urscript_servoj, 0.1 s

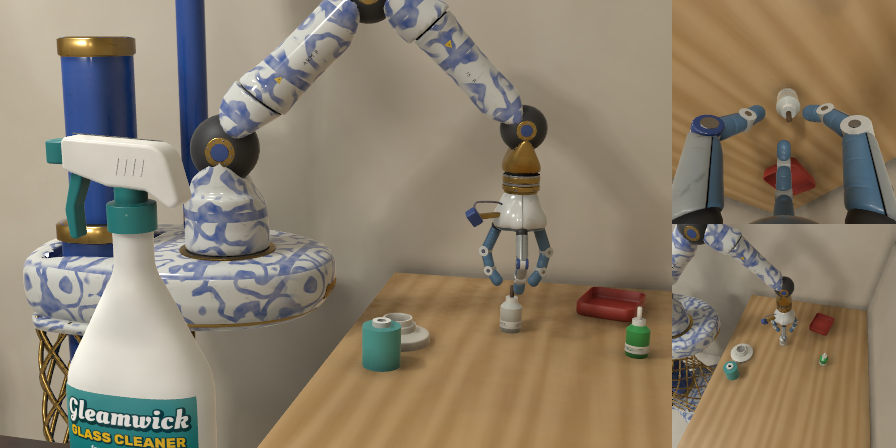R joints -13 37 -1 100 1 43 -89, 529 100 888, 0 0 -100, -17 98 0, 49, tips 0 -33 146, 28 16 146, -28 16 146. Torso joints 545. Base. Camera 604 -1340 1285, -25 94 -21, 97 26 0
servoj([-0.2191, 0.6498, -0.0141, 1.7399, 0.0185, 0.7545, -1.5516])
rq_move(167)
set_thumb([0.000, -0.033, 0.146])
set_index([0.028, 0.016, 0.146])
set_middle([-0.028, 0.016, 0.146])
set_torso([0.545])
set_base([0.000, 0.000, 0.0000])

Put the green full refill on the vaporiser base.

servoj([-0.2103, 0.6791, -0.0464, 1.6009, 0.0271, 0.8591, -1.5890])
rq_move(166)
set_thumb([0.000, -0.032, 0.146])
